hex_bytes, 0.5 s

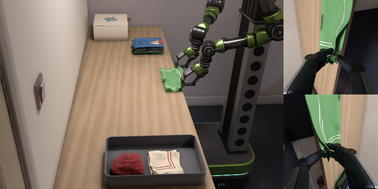R 224 871 1826, -74 67 -6, -67 -74 -5, 0, tips 0 -15 143, 12 -2 144, -12 -2 144. L 241 871 1597, -74 67 -5, 67 74 5, 0, tips 0 12 144, 12 0 146, -12 -1 145. Base. Camera 914, 1 51 86, 100 -1 0

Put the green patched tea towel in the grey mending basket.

805AD16AE84E7EA80FFFF8008118018008008008008008007FE5286B57C3811818FF1800800800800800800800800800800800800
